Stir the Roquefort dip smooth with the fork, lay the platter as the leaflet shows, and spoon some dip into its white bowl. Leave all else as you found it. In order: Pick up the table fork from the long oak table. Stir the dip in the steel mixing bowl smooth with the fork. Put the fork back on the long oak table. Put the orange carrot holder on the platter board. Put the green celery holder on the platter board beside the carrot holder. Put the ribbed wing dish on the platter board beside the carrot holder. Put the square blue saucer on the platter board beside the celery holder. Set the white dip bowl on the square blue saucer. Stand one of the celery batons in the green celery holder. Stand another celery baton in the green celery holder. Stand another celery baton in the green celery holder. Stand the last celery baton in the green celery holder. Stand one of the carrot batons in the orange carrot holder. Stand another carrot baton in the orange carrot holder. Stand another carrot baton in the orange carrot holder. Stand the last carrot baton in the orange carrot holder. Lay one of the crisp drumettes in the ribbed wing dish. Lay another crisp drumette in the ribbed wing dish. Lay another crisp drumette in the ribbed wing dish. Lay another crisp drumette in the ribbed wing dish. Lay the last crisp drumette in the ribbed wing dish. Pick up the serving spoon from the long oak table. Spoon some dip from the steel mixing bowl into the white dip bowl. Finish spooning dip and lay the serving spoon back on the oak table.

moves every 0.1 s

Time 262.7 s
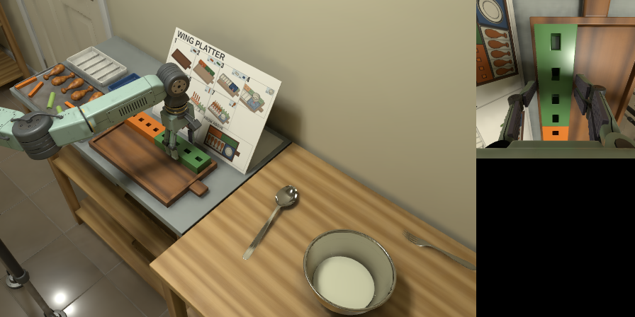C547 R458739486500600500434500425069e378692446

R500480500
R500484501
R500490500
R500496500
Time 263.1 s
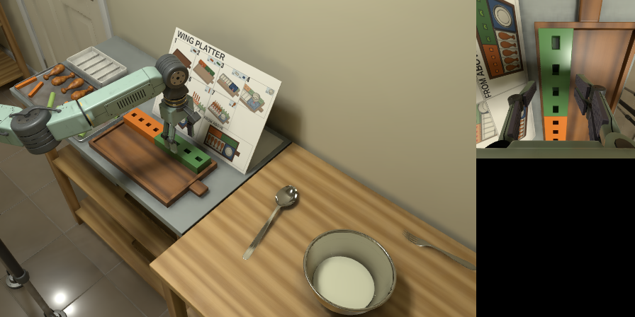C547 R458733486500600500434500425069e378688448

hold
hold
R497491504500499500487
R492484510500496500500e499496500
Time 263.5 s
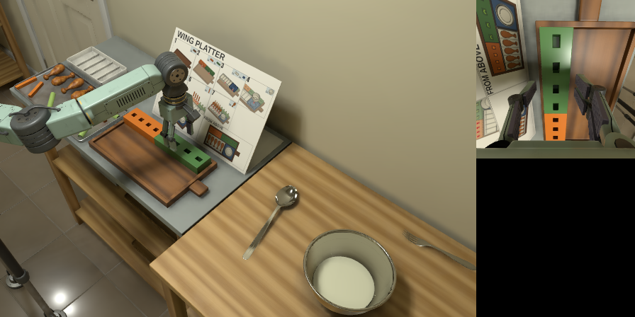C547 R457731487500600500435500424067e378688448

R479488527500489500500
R467498543500483500500
R460503552500480500500
R458503554500479500500
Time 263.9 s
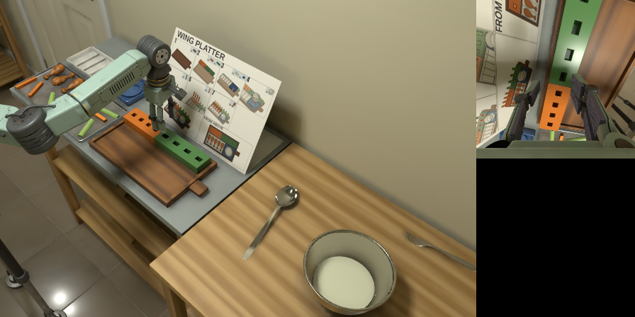C547 R443730505501600499456500410056e376687446

R457504555500478501500
R458504555500478501500
R459504555501479501500
R458504555501479501500
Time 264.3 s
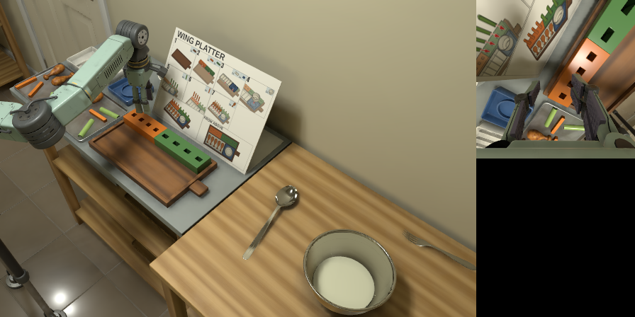C547 R425731528501600500486500401056e379686451

R457504555501478501500
R458504555500478501500
R459504553500479501500e513504533
R458504555500479501500
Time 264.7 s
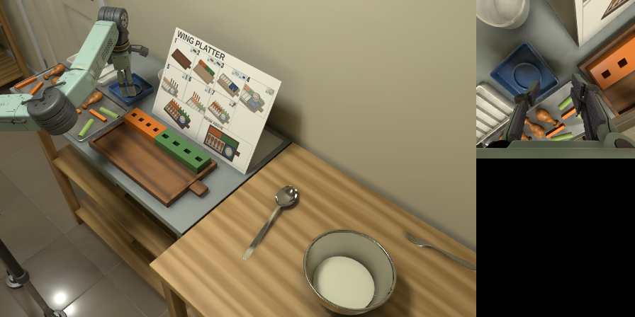C547 R406733551501600499518499402056e384687463

R458504554501479501500
R459504554501479500500
R459504553501479500500
R459504553500479500500
